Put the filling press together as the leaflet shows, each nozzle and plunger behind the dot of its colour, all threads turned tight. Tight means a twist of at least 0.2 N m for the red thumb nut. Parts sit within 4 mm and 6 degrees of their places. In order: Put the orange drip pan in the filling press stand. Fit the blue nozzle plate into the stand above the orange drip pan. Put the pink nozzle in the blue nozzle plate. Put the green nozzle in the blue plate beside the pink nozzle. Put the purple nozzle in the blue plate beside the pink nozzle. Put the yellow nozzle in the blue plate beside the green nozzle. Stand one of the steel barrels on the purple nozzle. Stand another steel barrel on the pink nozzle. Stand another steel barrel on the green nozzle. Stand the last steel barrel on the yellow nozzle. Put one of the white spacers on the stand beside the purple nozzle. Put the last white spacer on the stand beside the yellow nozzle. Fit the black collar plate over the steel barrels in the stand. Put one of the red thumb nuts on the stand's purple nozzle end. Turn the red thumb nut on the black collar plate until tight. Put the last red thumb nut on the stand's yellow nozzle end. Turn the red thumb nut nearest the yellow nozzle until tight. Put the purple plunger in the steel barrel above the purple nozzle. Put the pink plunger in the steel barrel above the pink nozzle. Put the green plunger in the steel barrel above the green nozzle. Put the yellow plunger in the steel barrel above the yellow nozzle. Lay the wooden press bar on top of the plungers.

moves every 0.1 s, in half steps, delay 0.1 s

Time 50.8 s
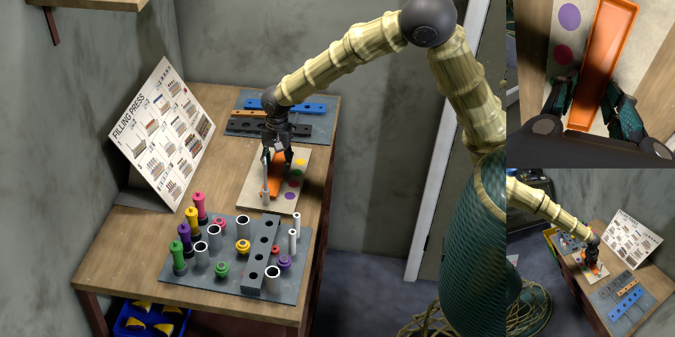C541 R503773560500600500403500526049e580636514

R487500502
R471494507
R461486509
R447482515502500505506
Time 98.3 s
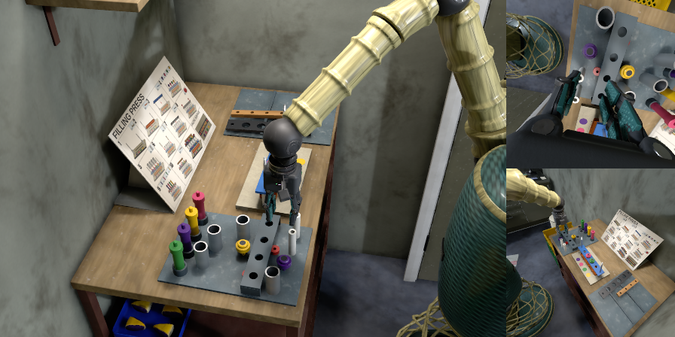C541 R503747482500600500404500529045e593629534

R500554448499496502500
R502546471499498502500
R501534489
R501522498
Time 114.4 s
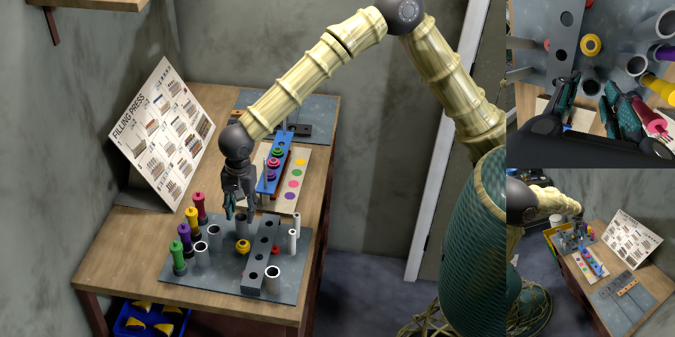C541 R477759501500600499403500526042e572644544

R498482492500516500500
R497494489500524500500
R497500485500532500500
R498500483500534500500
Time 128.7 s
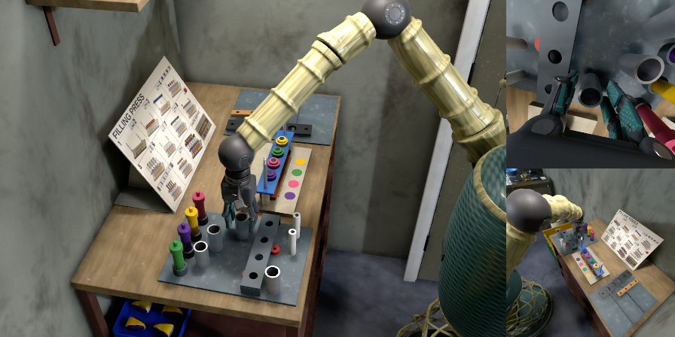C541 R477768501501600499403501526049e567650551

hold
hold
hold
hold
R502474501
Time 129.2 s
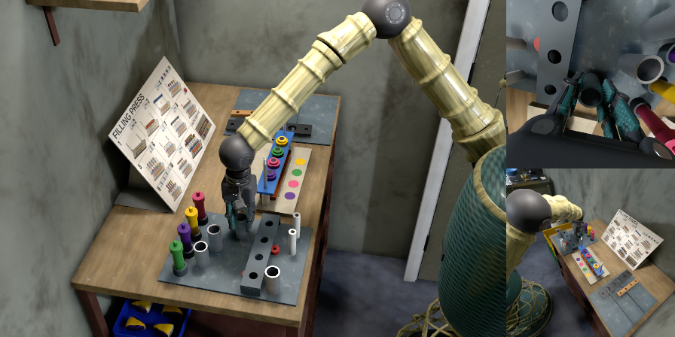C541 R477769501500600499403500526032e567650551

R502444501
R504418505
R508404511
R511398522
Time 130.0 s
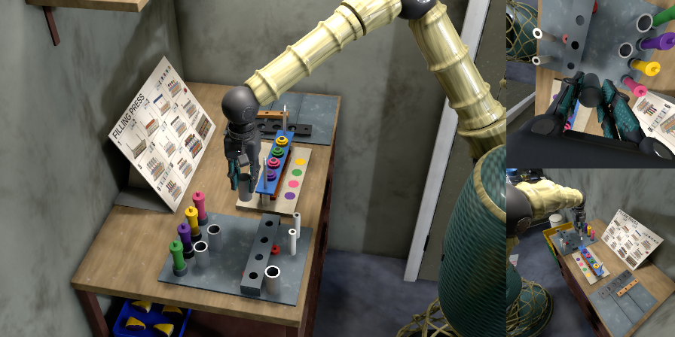C541 R480739507499600499403500526032e584640557

R529420556
R532436560
R532454558
R526472548
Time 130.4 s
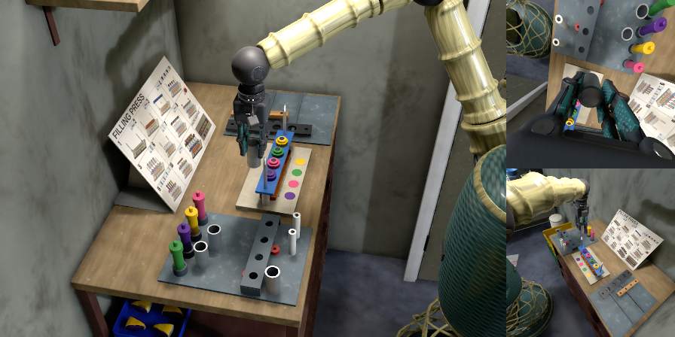C541 R487720519499600498403500526032e596636566

R521484541
R523494542
R526506545
R523532542
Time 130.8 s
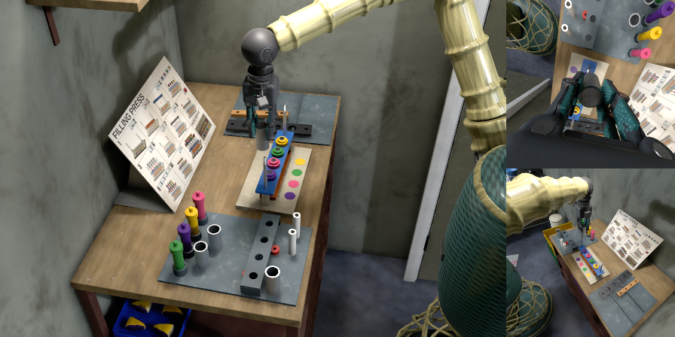C541 R493715531500600499403500526032e604636572

R515560531
R508582515e487518525
R503590504
R500580500
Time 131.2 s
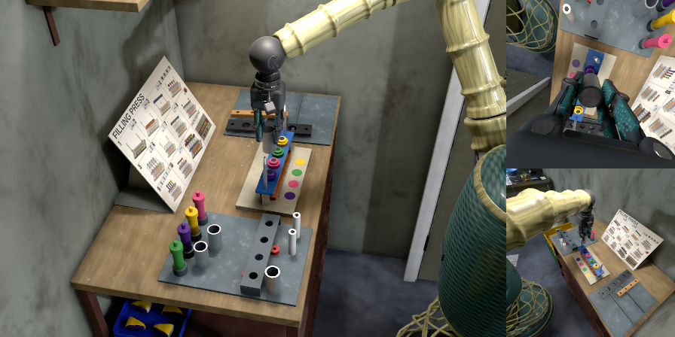C541 R497727538500600499403500526032e606638579

R501560498
R501538498
R503522499
R500510500
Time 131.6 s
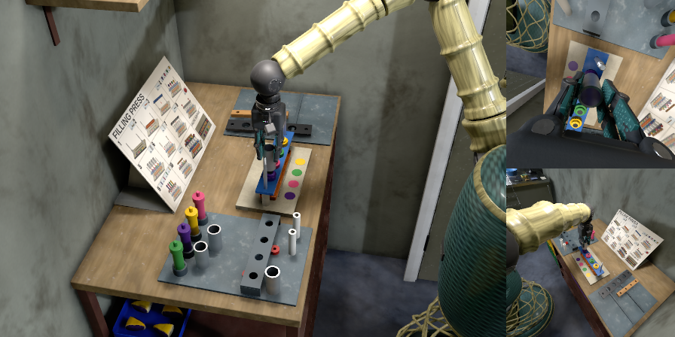C541 R497741538500600499403500526032e601641579

hold
hold
hold
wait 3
R500506500498500499500
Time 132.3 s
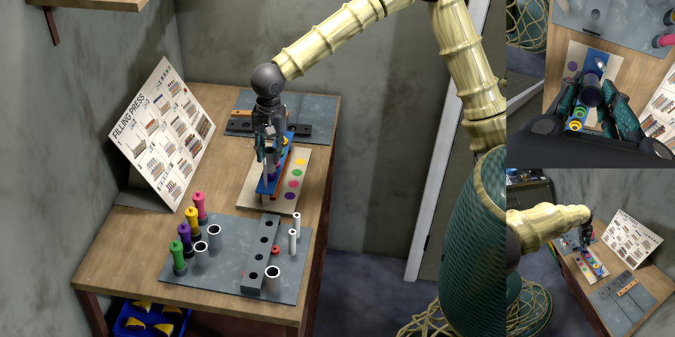C541 R497742538500600499403500526032e601641580

R502516501
R502520501
R500516500
R501510498
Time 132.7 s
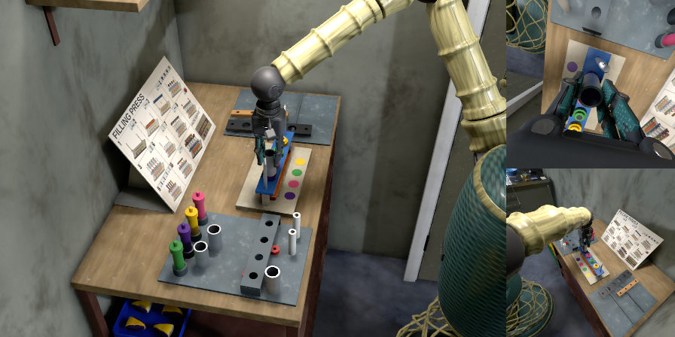C541 R497746538500600498403501526032e600642580

R501508498
hold
hold
R500502500500500500510
hold
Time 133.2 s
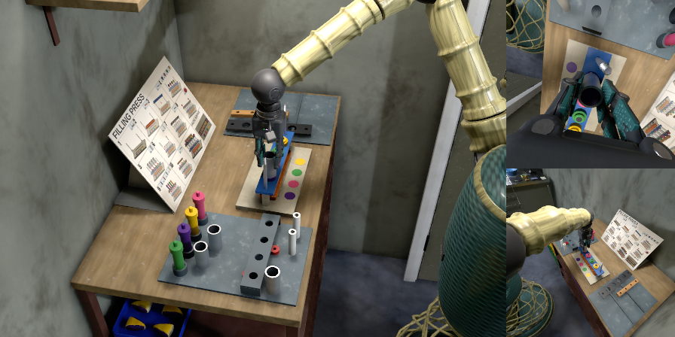C541 R497747538500600498403500526032e599642580

hold
hold
R501498498
hold
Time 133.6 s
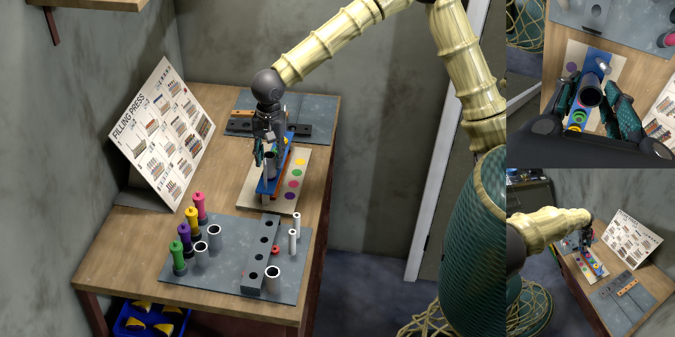C541 R497747538500600498403500526043e599642580

hold
hold
R500474500
R498446499
R499428497
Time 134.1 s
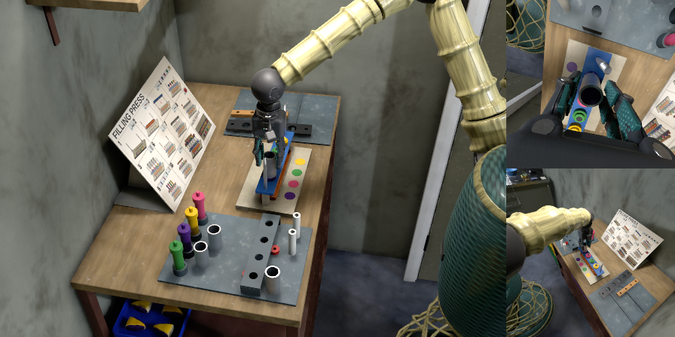C541 R497745538500600498403501526043e600642580

R495424493
R483444477e495494484
R466466457
R448484436
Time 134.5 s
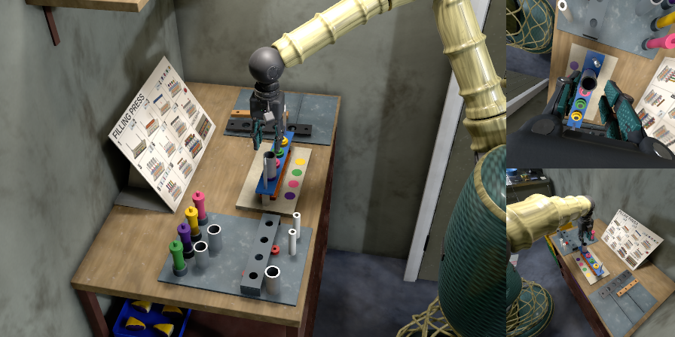C541 R496730536500600498403500526043e603639578

R438494421
R435506418
R437516419502500501503
R439530422
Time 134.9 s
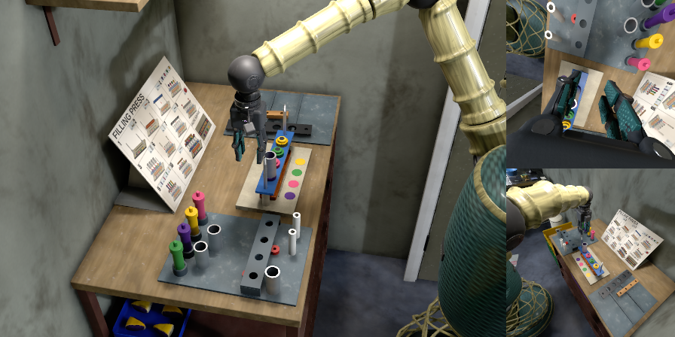C541 R483728520500600498403501526043e589640565

R440542425
R443554429e430534449
R445562432e431538452
R450564437e435538452
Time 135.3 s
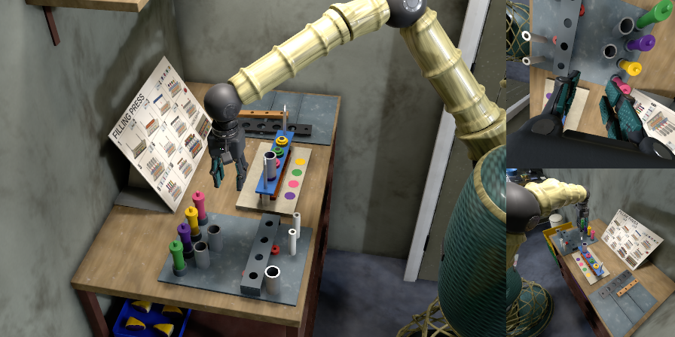C541 R470737504501600499403501526046e574645552

R456562442502500501500e443536454
R470558459
R481552476
R493536492
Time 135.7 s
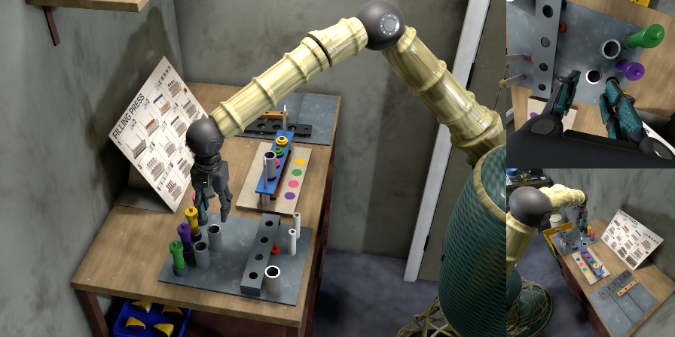C541 R460750491501600500403501526046e561653541

R498522499
hold
hold
R500500500
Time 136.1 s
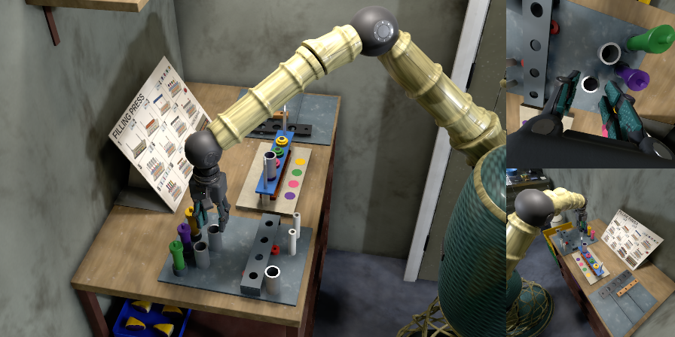C541 R459756490500600500403500526046e558655540

hold
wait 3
R502518501
R502538501
R500544500
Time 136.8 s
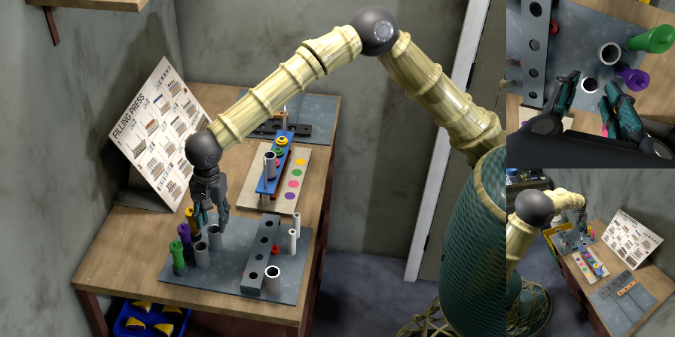C541 R459758490500600500403500526046e558656540

R498536499
R501528498
R503522499
R500514500
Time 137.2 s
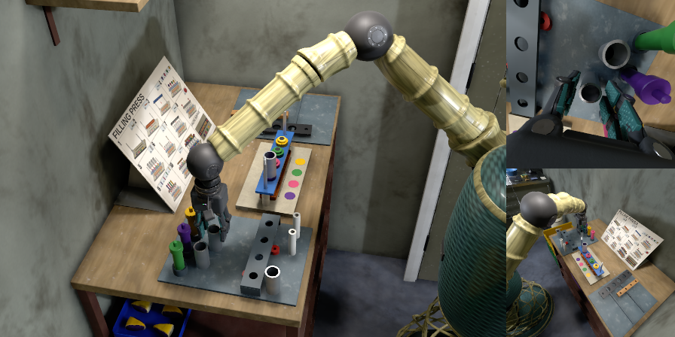C541 R459766490500600500403500526046e555658540

R500508500
hold
hold
R500500500500500500482
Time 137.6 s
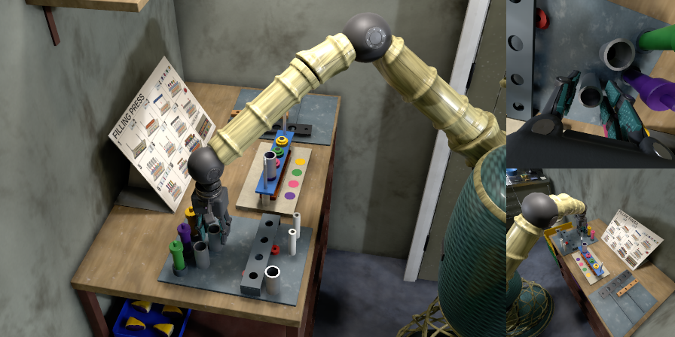C541 R459768490500600500403500526046e555659540

hold
hold
hold
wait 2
R510482512
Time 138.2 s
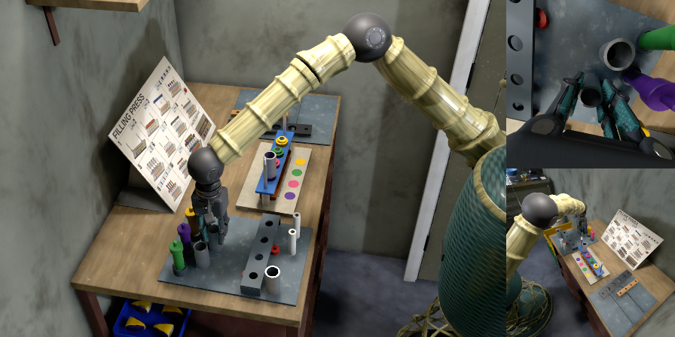C541 R459768491500600500403500526032e555659540

R521460529
R531438544
R537426554
R538422556e559462552
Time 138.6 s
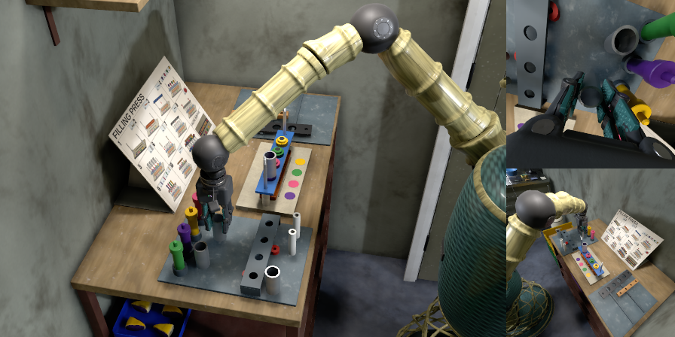C541 R462763495500600500403500526032e561654545

R540420557
R540422557
R540422557
R540424560
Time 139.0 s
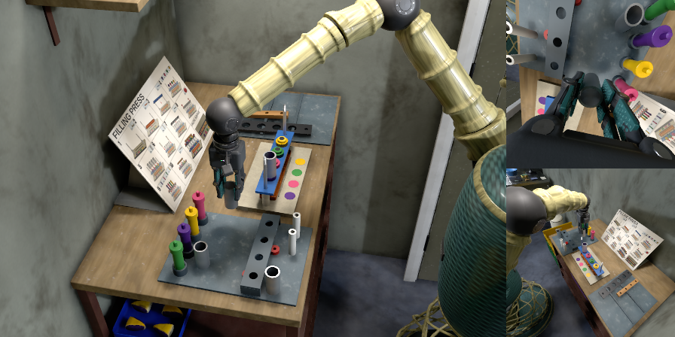C541 R472744509500600500403500526032e575646555

R543430564
R547438568
R548442571
R549446574e567490554
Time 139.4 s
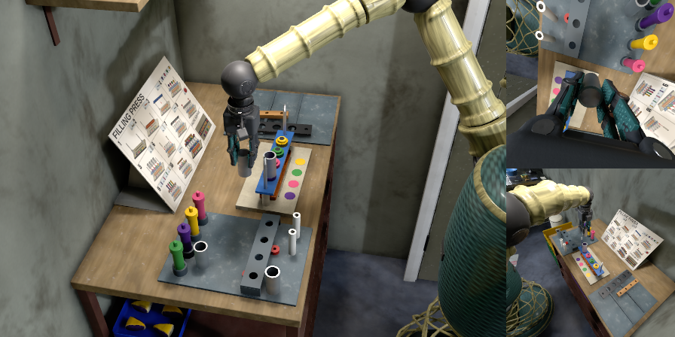C541 R482728523500600500403500526032e589640565

R552454577
R552466580
R553482576
R542512561
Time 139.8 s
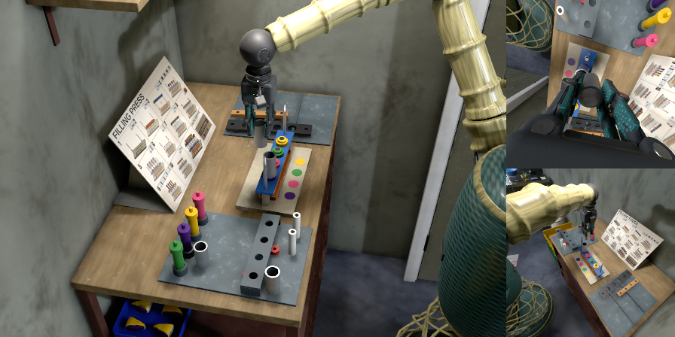C541 R491719538500600500403500526032e605638577

R532544546
R517572527
R506586510e485518519
R502576501e479518514
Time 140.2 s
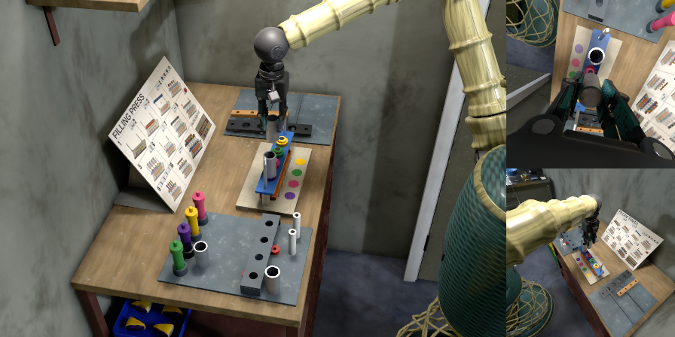C541 R500727550500600500403500526032e611640584

R500558500
R501536498
R501520498
R500508500
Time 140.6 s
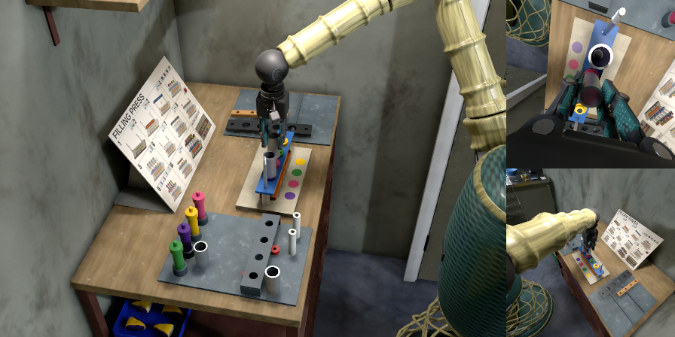C541 R500741551500600500403500526032e607643587

R500502500
hold
hold
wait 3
R501508498
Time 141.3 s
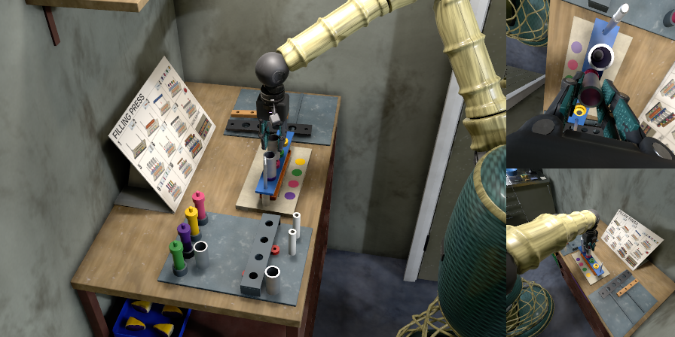C541 R500742551500600500403500526032e607643587

R500516496498500499500
R500518496
R501516498
R500512500
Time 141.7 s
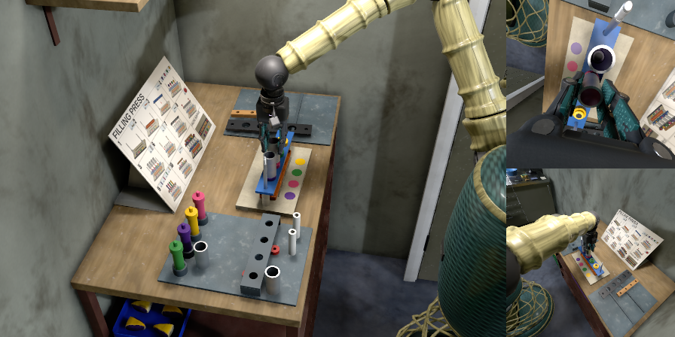C541 R500744550501600499403501526032e605644587

R500508500
hold
hold
R500500500500500500510
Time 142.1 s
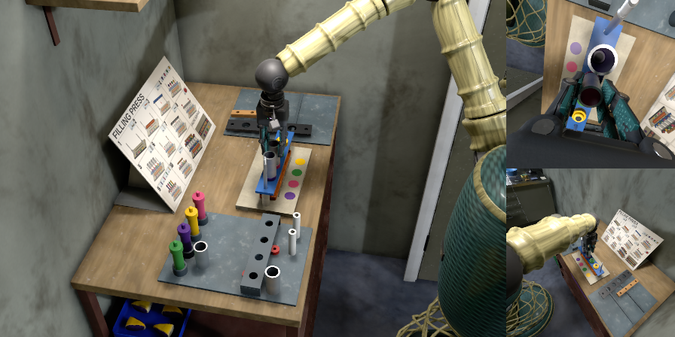C541 R500747550501600499403501526032e605644587

hold
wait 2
R501500498
hold
hold
